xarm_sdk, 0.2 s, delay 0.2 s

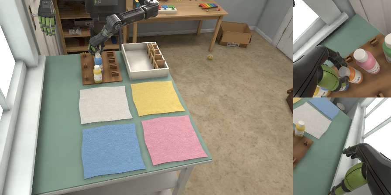R 500 -299 1062, 0 0 -100, 100 0 0, 96, tips 15 -12 123, 21 106 124, 4 106 125, -13 107 122, -28 104 102. L 522 -81 906, 0 0 -100, -7 100 0, 20, tips 15 -29 124, 24 -64 126, 6 -64 125, -10 -41 58, -21 -40 52. Base. Camera 1691 -54 1682, -69 18 -70, 18 98 7
right.set_servo_cartesian([500.0, -298.6, 1061.5, -179.9, -0.1, 90.0])
right.set_gripper_position(850)
right.move_thumb(14.9, -12.1, 123.1)
right.move_index(21.1, 105.6, 124.2)
right.move_middle(3.9, 106.3, 125.3)
right.move_ring(-12.6, 106.7, 121.6)
right.move_little(-28.2, 104.4, 102.2)
left.set_servo_cartesian([521.8, -80.8, 905.9, -180.0, 0.2, -176.3])
left.set_gripper_position(173)
left.move_thumb(14.9, -29.3, 123.9)
left.move_index(23.9, -63.9, 125.6)
left.move_middle(6.0, -63.8, 124.7)
left.move_ring(-10.1, -40.7, 57.7)
left.move_little(-21.4, -40.1, 52.5)
base.move(0.0, 0.0, 0.0)

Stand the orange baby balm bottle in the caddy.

right.set_servo_cartesian([499.9, -298.6, 1061.5, -179.9, -0.1, 90.0])
right.move_thumb(14.9, -12.0, 123.1)
left.set_servo_cartesian([521.3, -79.3, 927.6, -179.9, 0.2, -176.3])
left.set_gripper_position(40)
left.move_thumb(16.1, -41.5, 120.0)
left.move_index(22.5, -55.5, 123.5)
left.move_middle(5.9, -58.8, 122.7)
left.move_ring(-10.0, -41.6, 55.9)
left.move_little(-20.9, -40.1, 52.4)
